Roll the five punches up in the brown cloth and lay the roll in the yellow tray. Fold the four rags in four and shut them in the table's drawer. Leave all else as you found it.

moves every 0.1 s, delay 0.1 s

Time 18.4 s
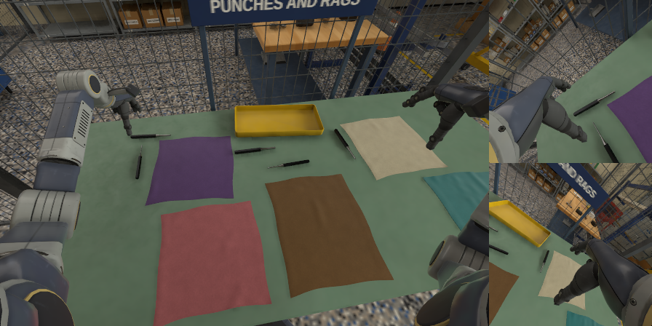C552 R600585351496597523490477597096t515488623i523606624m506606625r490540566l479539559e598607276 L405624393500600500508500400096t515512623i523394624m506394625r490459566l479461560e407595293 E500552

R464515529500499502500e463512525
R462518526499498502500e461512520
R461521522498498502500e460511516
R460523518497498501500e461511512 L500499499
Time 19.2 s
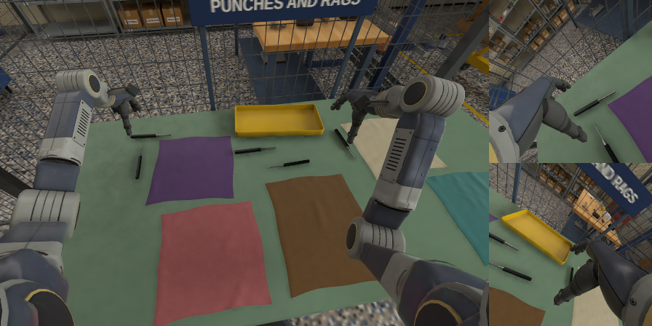C552 R566605368491599514486485598096t515488623i523606624m506606625r490540566l479539559e566617287 L405624393500600500508500400096t515512623i523394624m506394625r490459566l479461560e408595293 E500552

R468525501495498498500e471507496
R471523499495498497500e475506496
R474522497495498497500e478505495
R478519496496498497500e480504494
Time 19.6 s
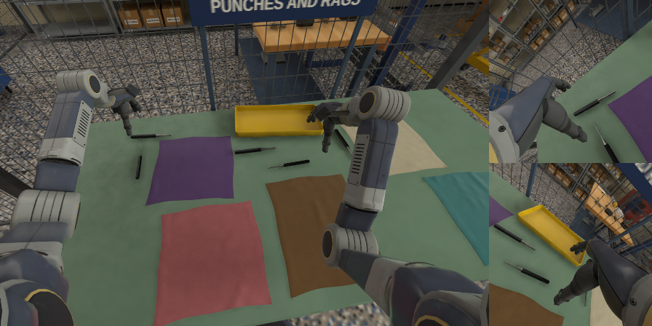C552 R553616368495600506482493598096t515488623i523606624m506606625r490540566l479539559e554619285 L405624393500600500508500400096t515512623i523394624m506394625r490459566l479461560e408595293 E500552

R482516495497499497500e484503494
R485514495497499497500e487503495
R489511496497499498500e490502497
R492508497e493501498
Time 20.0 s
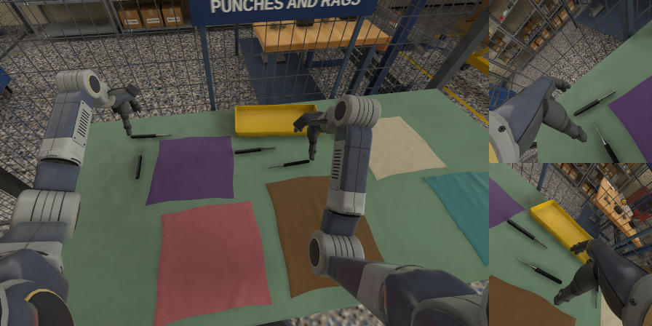C552 R546622366499600501480499598096t515488623i523606624m506606625r490540566l479539559e548621282 L405624393500600500508500400096t515512623i523394624m506394625r490459566l479461560e408595293 E500552

R495505497499500499500e496500498
Re498500500
hold
hold
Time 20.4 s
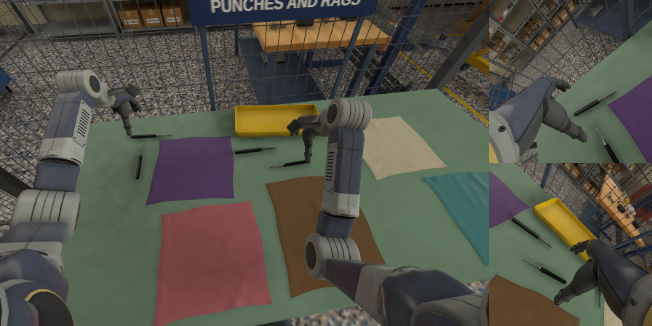C552 R545624366500600500480500598096t515488623i523606624m506606625r490540566l479539559e547621281 L405623393500600500508500400096t515512623i523394624m506394625r490459566l479461560e408595293 E500552

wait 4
R501499499
hold
R501499499
hold
hold
R501501499t500505501i500492501m500495500 L501501500t500495501i501508501m500505500
R501503499t500512501i500485501m500488500 L501503500t500488501i501515501m500512500
R500506499i501486501m500488500 L501505501i500514501m500512500
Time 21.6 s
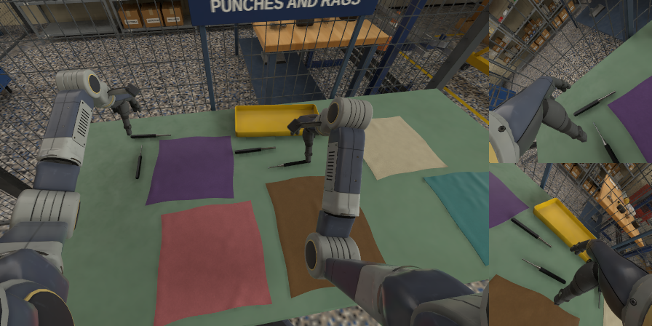C552 R545624366500600500480500598091t515493624i523597626m506601625r490540566l479539559e547621281 L405624394500600500508500400091t515507624i524403626m506399625r490459566l479461560e408595293 E500552

R500507498t500513500i501489500m500488500 L501506501t500487500i500511500m500512500
R500508498500499500500t500513500i500489500m500488500 L501506502500501500500t500487500i500511500m500512500
R501508499t500514500i500489500m500488500 L501507503t500486500i500511500m500512500
R501508499t500513500i500489500m500488500 L501507503t500487500i500511500m500512500
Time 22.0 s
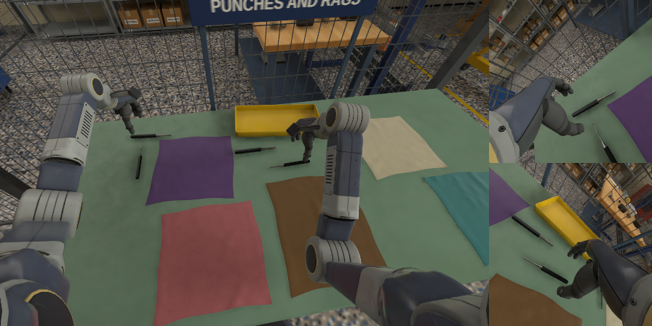C552 R545627366500600500479500598063t515507624i524584626m506587625r490540566l479539559e548622279 L405627395500600500507500400063t515493624i524416626m506413625r490459566l479461560e409595294 E500552

R500508499t500511500i500488500m501488500 L501507502t500489500i500512500m500512500
R500509499t500510500i500494500m501488500 L501508502t500490500i500506500m500511500
R500509499t500503500i500495500m500495500 L501508502500501500500t500498500i500505500m500505500
R500508499t500502500m500496500 L501508502t500498500m500504500
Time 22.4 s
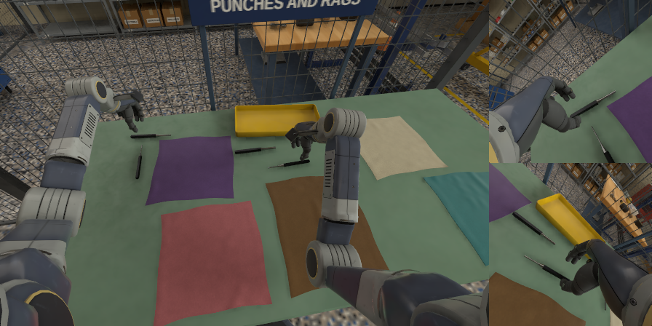C552 R545632366500600500479500598035t515521624i524572626m507571625r490540566l479539559e548623277 L405632397500600499506499400036t515479624i524428626m506428625r490459566l479461560e410595295 E500552

R500508499t500499500m500499500 L501507501t500501500m500501500
R501509498t500507499i499496499m500495499r500500499l500500499 L501508500t500492499i499505499m500504499r500500499l500499499
R501509499t500502500i500499500m500499500l500499500 L501508500t500497500i500501500m500501500r500501500l500499500
R501508499t500505499i500497499m500497499l500499500 L501509500t500494499i500503499m500503499r500500499
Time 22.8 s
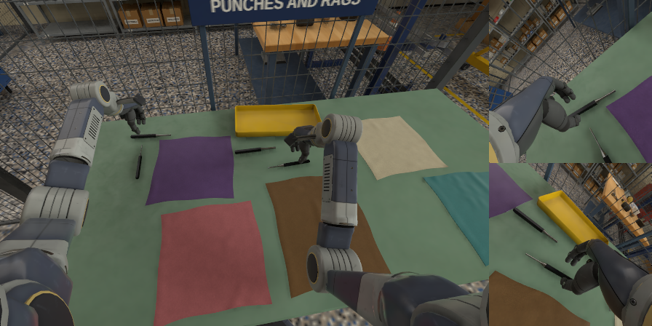C552 R545635366500600500479500598030t515524624i523568625m506569625r490540566l479539559e548625275 L405635397500600499506499400030t515476624i523432625m506431625r490459566l478461559e411596295 E500552

R500508499t500499500i500502500m500502500l500500501 L501509500t500501500i500498500m500499500r500500501l500500501
R500508499r500500501 L501508499i500498500
R500508499t500498501 L501508498
R501508499 L501508499
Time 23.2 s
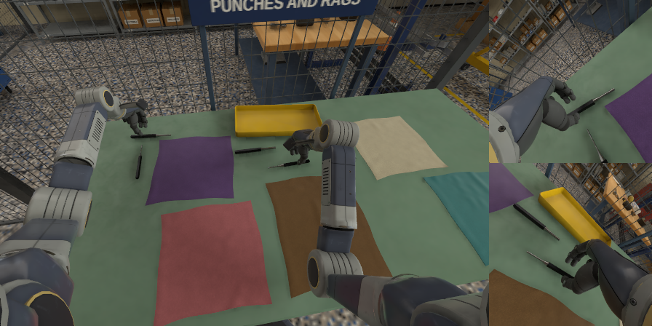C552 R545639366500600500479500598031t515524624i523570625m506570625r490540566l478539560e548625273 L405640398500600499506499400030t515475624i524431625m506430625r490460566l478461560e412597295 E500552

R501507499 L501507499
R501505499 L501505499
R501504499 L501503499
L501501499
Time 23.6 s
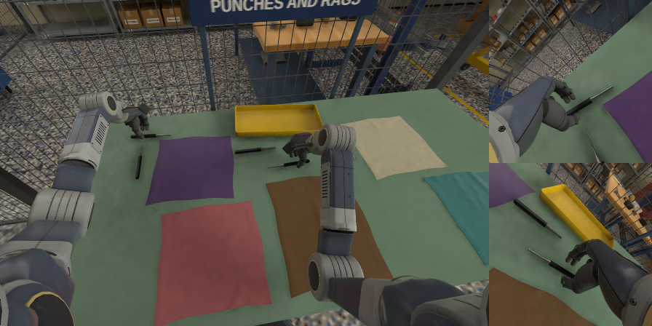C552 R545642366500600500479500598032t515524625i523570625m506570625r490540566l478539560e548626272 L405642398500600499506499400030t515476624i524430625m506430625r490460566l478461560e413597295 E500552

hold
hold
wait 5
R500503499 L501502498
R500506499 L501505498
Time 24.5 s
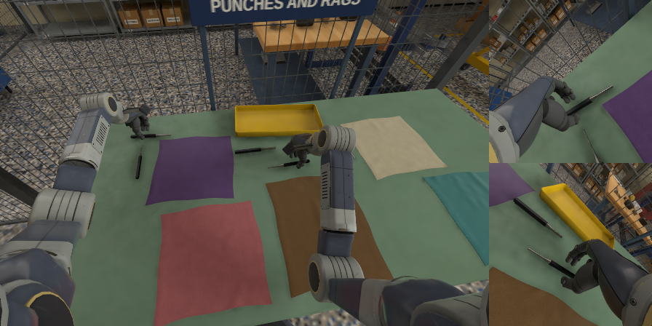C552 R545643366500600500480500598032t515524625i523570625m506570625r490540566l478539560e548626272 L405643398500600500506500400030t515476624i524430625m506430625r490460566l478461560e413598294 E500552

R500507499 L501506499
R501506499 L501505499
R501504499 L501503499
hold
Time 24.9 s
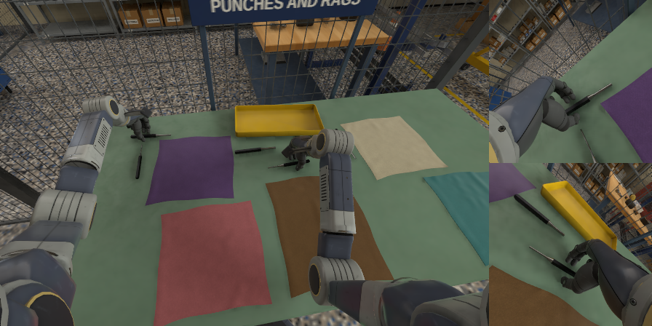C552 R545645366500600500479500598032t515523625i523570625m506570625r490540566l478539560e549626271 L405646398500600499506499400030t515476624i524430625m506430625r490460566l478461560e413598294 E500552

hold
Rt500505500i500497500m500496500 Lt500497500i500504500m500503500
Rt500506500i500496500 Lt500496500m500504500
Ri500496500m500496500 Li500504500
Rt500507499i500496500m500496500 Lt500497500i500505500m500504500
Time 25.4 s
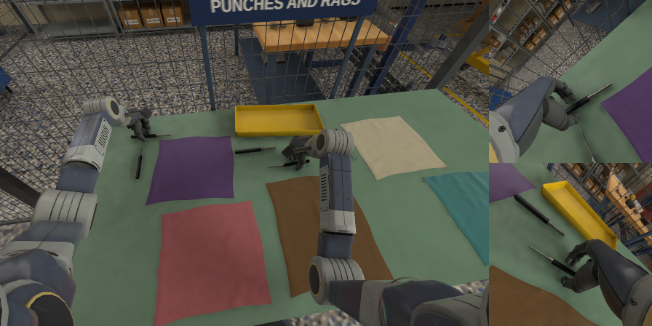C552 R545645366500600500479500598025t515527625i523566625m506566625r490540566l478539560e549626271 L405646398500600500506500400023t515472624i524434625m506434625r490460566l478461560e414598295 E500552

Rt500506499i500496500m500496500 Lt500497500m500504500
Ri500496500m500496500 Li500505500m500504500
Rt500504500i500496500m500496500 Lt500497500i500505500m501504500
Rt500503500i500496500m500496500 Li500505500m501504500
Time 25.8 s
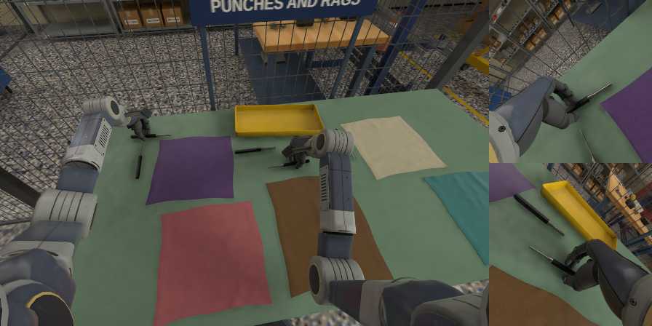C552 R545645366500600500479500598016t515531624i523562625m506562625r490540566l478539560e548626271 L405646398500600500506500400017t515470624i524439625m506438625r490460566l478461560e414598295 E500552

Rt500504500i500495500m500496500 Lt500497500i500505500m500504500
Rt500505500i500495500m500495500 Lt500497501i500500499m500504501
Ri500495500m500495500 Lt500501500m500504500
Rt500502500i500499500m500499500 Lt500499499i500503499m500501499
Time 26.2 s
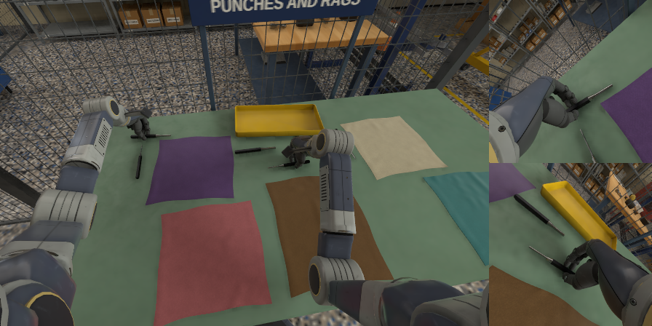C552 R545645366500600500479500598009t515533625i524557626m507557626r490540566l478539560e548626271 L405645398500600500506500400012t515468625i524441625m507442626r490460566l478461560e414598295 E500552

Rt500507497i499498498m500498498r500500499l501500499 Lt500493498i499506500m499503498r500500498l501500498
Rt501509497i499497498r500500497l501500497 Lt501487496i499508498m499504497r500500497
Rt501510497i500495498m499496498 Lt501485496i498507498m500505498l501500497
Ri500495499r500500497l500500497 Lt501488497r500500497
